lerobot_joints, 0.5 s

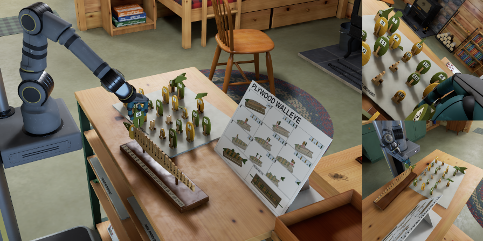R joints 28 3 -19 126 52 46 -90, 370 -175 166, -2 12 -99, 99 16 0, 26, tips 13 12 104, 13 64 105, 6 38 53. Torso joints 581. Base. Camera -118 -1549 1059, 36 76 -53, 90 -43 0
{"j1.pos": 28.5, "j2.pos": 3.3, "j3.pos": -18.9, "j4.pos": 126.3, "j5.pos": 52.0, "j6.pos": 46.2, "j7.pos": -90.0, "grip.pos": 32, "thumb_x.pos": 12.6, "thumb_y.pos": 12.3, "thumb_z.pos": 104.3, "index_x.pos": 12.5, "index_y.pos": 64.1, "index_z.pos": 105.4, "middle_x.pos": 5.6, "middle_y.pos": 37.6, "middle_z.pos": 52.9, "t1.pos": 581.2, "forward.pos": 0.0, "left.pos": 0.0, "turn_left.pos": 0.0}

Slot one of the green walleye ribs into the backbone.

{"j1.pos": 28.8, "j2.pos": 4.9, "j3.pos": -18.9, "j4.pos": 127.2, "j5.pos": 54.7, "j6.pos": 45.1, "j7.pos": -90.9, "grip.pos": 14, "thumb_x.pos": 14.3, "thumb_y.pos": 32.2, "thumb_z.pos": 100.3, "index_x.pos": 14.6, "index_y.pos": 44.2, "index_z.pos": 100.1, "middle_x.pos": 5.6, "middle_y.pos": 37.6, "middle_z.pos": 52.8, "t1.pos": 581.2, "forward.pos": 0.0, "left.pos": 0.0, "turn_left.pos": 0.0}
